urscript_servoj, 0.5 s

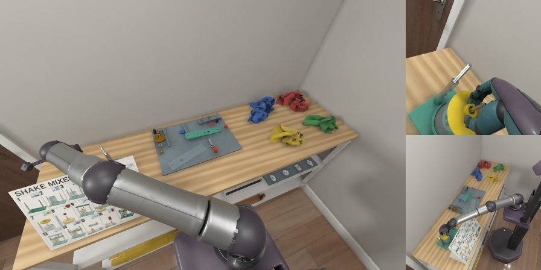R joints -53 74 -23 36 2 40 36, 626 533 149, 0 1 -100, 96 28 0, 21, tips 15 28 124, 24 63 125, 6 65 125, -10 43 56, -22 42 51. Torso joints 810. Base. Camera 15 128 832, 61 -25 -75, -37 -93 0
servoj([-0.9286, 1.2910, -0.3966, 0.6269, 0.0321, 0.6924, 0.6293])
rq_move(200)
set_thumb([0.015, 0.028, 0.124])
set_index([0.024, 0.063, 0.125])
set_middle([0.006, 0.065, 0.125])
set_ring([-0.010, 0.043, 0.056])
set_little([-0.022, 0.042, 0.051])
set_torso([0.810])
set_base([0.000, 0.000, 0.0000])

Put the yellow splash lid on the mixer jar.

servoj([-0.9284, 1.2836, -0.3957, 0.6265, 0.0320, 0.7005, 0.6267])
rq_move(179)
set_thumb([0.015, 0.023, 0.124])
set_index([0.024, 0.068, 0.126])
set_middle([0.006, 0.070, 0.125])
set_ring([-0.010, 0.044, 0.055])
